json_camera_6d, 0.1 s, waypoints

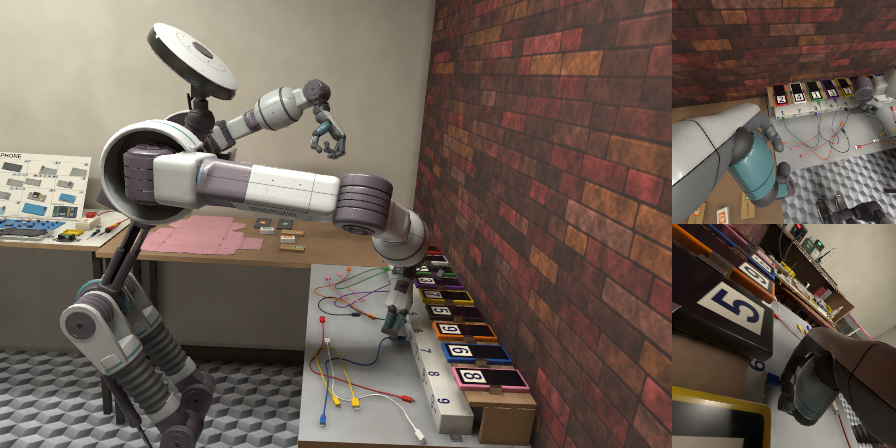R 151 312 1404, -23 95 19, -27 12 -96, 0, tips 22 48 134, 28 64 136, 9 54 87. L -46 -246 1855, -38 89 -25, -88 -43 -21, 9, tips 24 -37 133, 26 -80 135, 9 -54 93. Base. Camera 707, 6 -96 -28
{"right": {"position": [0.151, 0.312, 1.404], "rotation": [0.935, 0.272, -0.228, -0.269, 0.123, -0.955], "gripper": 0.000, "thumb": [0.022, 0.048, 0.134], "index": [0.028, 0.064, 0.136], "middle": [0.009, 0.054, 0.087]}, "left": {"position": [-0.046, -0.246, 1.855], "rotation": [0.296, -0.139, -0.945, -0.876, -0.433, -0.211], "gripper": 0.009, "thumb": [0.024, -0.037, 0.133], "index": [0.026, -0.080, 0.135], "middle": [0.009, -0.054, 0.093]}, "base": [0.000, 0.000, 0.000]}

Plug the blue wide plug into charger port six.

{"right": {"position": [0.151, 0.312, 1.404], "rotation": [0.936, 0.271, -0.227, -0.267, 0.123, -0.956], "gripper": 0.000, "thumb": [0.025, 0.053, 0.131], "index": [0.029, 0.060, 0.134], "middle": [0.009, 0.054, 0.088]}, "left": {"position": [-0.046, -0.245, 1.855], "rotation": [0.296, -0.139, -0.945, -0.876, -0.434, -0.211], "gripper": 0.009, "thumb": [0.024, -0.037, 0.133], "index": [0.025, -0.080, 0.135], "middle": [0.009, -0.054, 0.093]}, "base": [0.000, 0.000, 0.000]}
